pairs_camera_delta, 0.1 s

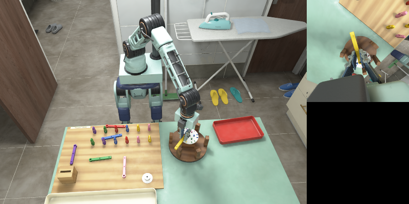R 153 172 1137, 2 67 74, -80 -43 42, 13. Base. Camera 1131, -2 -67 -74

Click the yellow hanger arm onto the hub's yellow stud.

position x=+0 y=+7 z=+7 rotation rx=-0.5 ry=+0.5 rz=+0.1 grip=-13 | base forward=+0 left=+0 turn_left=+0.0
